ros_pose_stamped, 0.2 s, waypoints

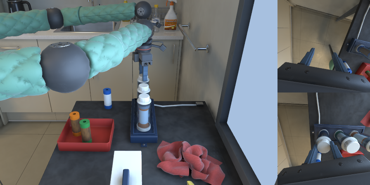R 855 284 967, 0 0 -100, 18 -98 0, 41. L 879 543 1001, 0 0 -100, -10 -100 0, 60. Camera 743 -679 1416, 8 87 -48, 100 -9 0
right_pose: {position: {x: 0.8547, y: 0.2835, z: 0.9675}, orientation: {x: -0.996, y: -0.089, z: -0.001, w: 0.001}}
right_gripper: {position: 0.0408}
left_pose: {position: {x: 0.8788, y: 0.5433, z: 1.0009}, orientation: {x: 0.999, y: -0.048, z: -0.002, w: 0.000}}
left_gripper: {position: 0.0595}

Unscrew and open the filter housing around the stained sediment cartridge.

right_pose: {position: {x: 0.8559, y: 0.2827, z: 0.9676}, orientation: {x: -0.952, y: -0.307, z: 0.000, w: 0.001}}
right_gripper: {position: 0.0508}
left_pose: {position: {x: 0.8789, y: 0.5434, z: 1.0007}, orientation: {x: 0.999, y: -0.048, z: -0.002, w: 0.000}}
